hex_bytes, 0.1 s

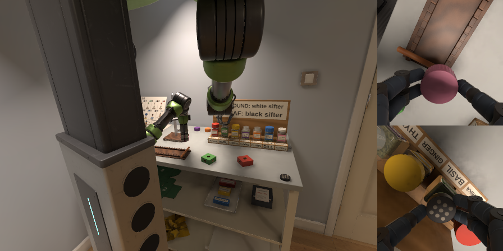R 217 348 1077, 0 100 0, -89 0 -45, 33, tips 0 -26 145, 12 25 147, -12 24 147. L -48 376 937, 0 100 0, -5 0 100, 41, tips 0 29 145, 12 -29 147, -12 -28 146. Base. Camera 478, -2 31 95, 100 6 0

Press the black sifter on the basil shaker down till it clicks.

7FE805823800800800DAF800800800800800800800800800800800800800800800CAF800800800800800800800800800800800800
